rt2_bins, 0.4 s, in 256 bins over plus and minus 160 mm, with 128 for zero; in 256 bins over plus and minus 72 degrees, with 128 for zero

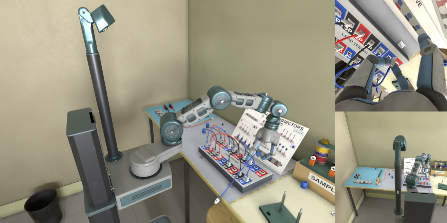R 631 -185 114, -18 1 -98, -3 -100 0, 8, tips 0 -13 157, 97 0 156, 0 14 157, -97 0 156. Base. Camera -123 -681 731, 38 83 -40, 90 -44 -5

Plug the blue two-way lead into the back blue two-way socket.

0 111 129 108 129 143 128 255 128 128 128 128 128 128 128 128 128 128 128 128 128 128 128
